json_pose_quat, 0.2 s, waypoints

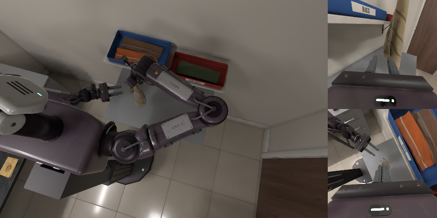R 406 -81 1201, 15 41 -90, 94 -34 0, 2. L 397 33 1003, 50 -86 -14, -87 -50 0, 30. Base. Camera 62 -351 2041, 27 8 -96, 28 -96 0
{"right": {"position": [0.406, -0.081, 1.201], "rotation": [0.129, -0.796, -0.562, -0.182], "gripper": 0.002}, "left": {"position": [0.397, 0.033, 1.003], "rotation": [0.330, 0.653, -0.375, 0.569], "gripper": 0.030}, "base": [0.000, 0.000, 0.000]}

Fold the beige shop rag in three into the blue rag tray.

{"right": {"gripper": 0.003}, "left": {"position": [0.404, 0.023, 1.003]}}
